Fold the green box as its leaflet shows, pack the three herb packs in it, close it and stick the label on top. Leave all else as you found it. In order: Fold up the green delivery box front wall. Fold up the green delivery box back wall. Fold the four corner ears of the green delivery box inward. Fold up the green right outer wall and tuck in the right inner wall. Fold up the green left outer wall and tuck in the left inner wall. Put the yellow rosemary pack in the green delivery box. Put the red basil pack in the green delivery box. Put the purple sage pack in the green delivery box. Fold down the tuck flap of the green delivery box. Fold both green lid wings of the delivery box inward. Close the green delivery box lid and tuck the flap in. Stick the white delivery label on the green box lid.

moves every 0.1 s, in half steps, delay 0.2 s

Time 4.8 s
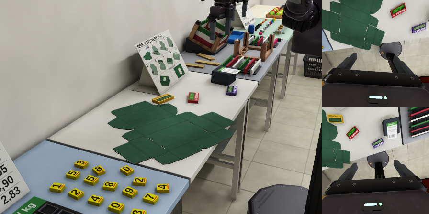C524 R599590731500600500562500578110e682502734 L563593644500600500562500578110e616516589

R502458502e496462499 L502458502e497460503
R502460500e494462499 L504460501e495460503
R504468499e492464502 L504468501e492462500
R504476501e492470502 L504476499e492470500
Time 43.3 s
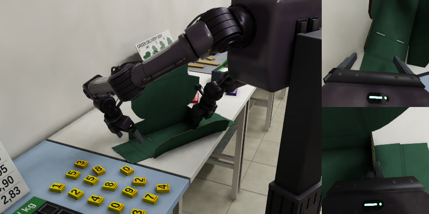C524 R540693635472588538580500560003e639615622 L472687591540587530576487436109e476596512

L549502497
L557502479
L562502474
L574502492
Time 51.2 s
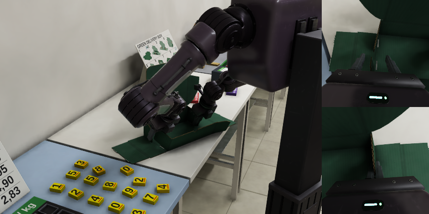C524 R540693635472589537580500560002e639615622 L496687590468585542580500560061e486606488

R501500504492500493500e490506494 L489518525
R504496499492500493500 L492516520
L497514515
L497512507
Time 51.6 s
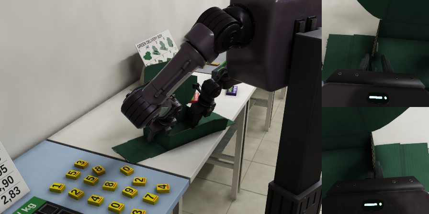C524 R540692636475591532579500561002e638616620 L493690596469585542580499560024e488609493

hold
L505504497
L505504497502500502476
hold
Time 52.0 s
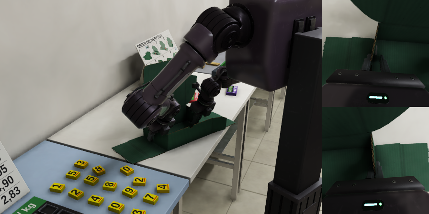C524 R540692636475591532579500561002e638616620 L492691598469585542580500560024e488610494

hold
hold
hold
hold
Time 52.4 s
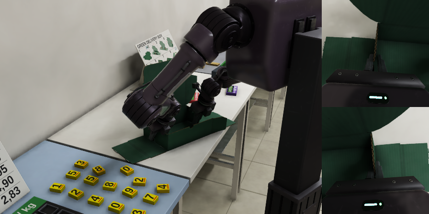C524 R540692636475592532579500561002e638616620 L493691598469585541580500561003e488610494

hold
hold
R502500502500500500524
hold
hold
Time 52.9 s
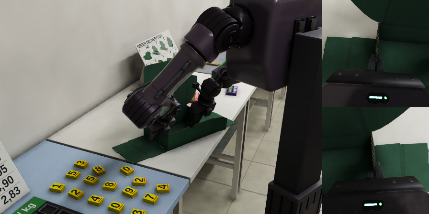C524 R540692636476591532580500561002e638616620 L492691598469585542580500560002e488610494

hold
hold
hold
hold
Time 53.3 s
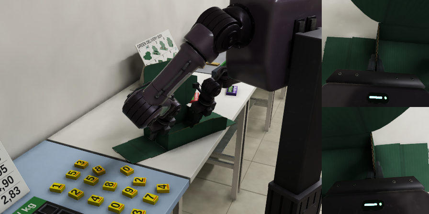C524 R540692636475592532579500561003e638616620 L492691598468585542580500561002e488610494

R500500498
hold
hold
R501490496500500500540
R506474490500500500540 L502508498
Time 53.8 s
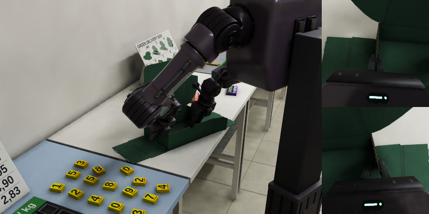C524 R540692636476592532580500561026e638616620 L493691597469585542580500560002e488610494

R511452485500500500540
R516426480498498500540
R520420481498490500540
R528438486498476498540e521506485 L501510496
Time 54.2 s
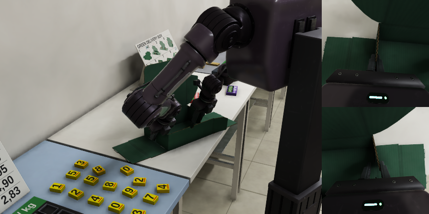C524 R542684634475592532579500561030e642618617 L493691598469585542580500560002e488610494

R535462490496460499540e532488507
R538480494494446499540
R539492493494438499540
R541494493494438501527
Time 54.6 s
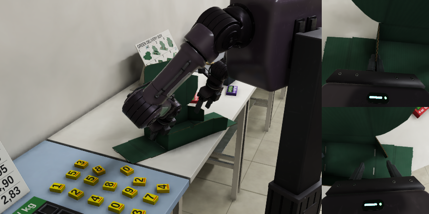C524 R548672631469592523563502578076e649615617 L493691597468585542580500560002e488610494

R541494493494438501500
R542494495492438502500
R547498498493438506500
R555506498492440510500
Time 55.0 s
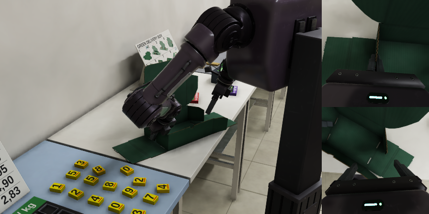C524 R557671629462593502519506598110e659606622 L493691598468585542580500560002e488610494

R557516500490444512500
R556526504490450512500
R540544505494462510500
R514564509497478507500
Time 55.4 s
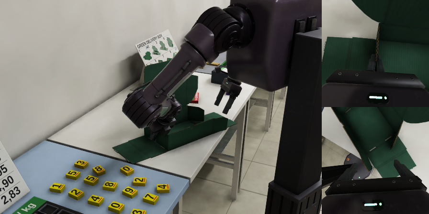C524 R570673629460589478474512596110e667598624 L493691598468585543580500560002e488610494

R482564520498490502500
R453544537500496500500
R430524536
R416508517502500500500
